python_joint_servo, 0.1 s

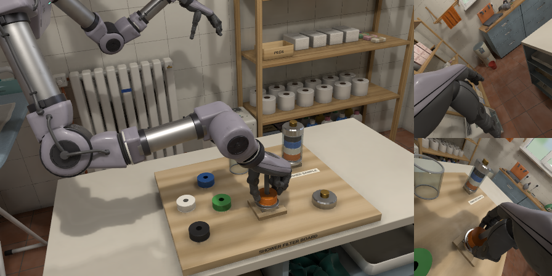R joints 5 18 92 28 -61 -17, 505 -354 71, 0 0 -100, 97 26 0, 41, tips 16 17 125, 23 74 125, 5 73 125, -12 42 56, -28 40 51. L joints 29 27 96 26 -87 3, 592 425 295, 0 0 -100, -100 0 0, 96, tips 15 12 123, 26 -105 124, 5 -106 125, -16 -106 122, -40 -102 103. Torso joints 793. Base. Camera 212 -986 593, 21 86 -47, 96 -28 -8
right.servo_j([0.079, 0.310, 1.607, 0.486, -1.059, -0.291])
right.gripper.move(0.041)
right.move_thumb(0.016, 0.017, 0.125)
right.move_index(0.023, 0.074, 0.125)
right.move_middle(0.005, 0.073, 0.125)
right.move_ring(-0.012, 0.042, 0.056)
right.move_little(-0.028, 0.040, 0.051)
left.servo_j([0.498, 0.465, 1.671, 0.461, -1.513, 0.045])
left.gripper.move(0.096)
left.move_thumb(0.015, 0.012, 0.123)
left.move_index(0.026, -0.105, 0.124)
left.move_middle(0.005, -0.106, 0.125)
left.move_ring(-0.016, -0.106, 0.122)
left.move_little(-0.040, -0.102, 0.103)
torso.move(0.793)
base.move(0.000, 0.000, 0.000)

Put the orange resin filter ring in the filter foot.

right.servo_j([0.078, 0.309, 1.604, 0.485, -1.056, -0.292])
right.gripper.move(0.042)
right.move_thumb(0.015, 0.017, 0.124)
right.move_index(0.023, 0.075, 0.125)
right.move_middle(0.005, 0.074, 0.125)
right.move_ring(-0.012, 0.041, 0.056)
right.move_little(-0.027, 0.039, 0.052)
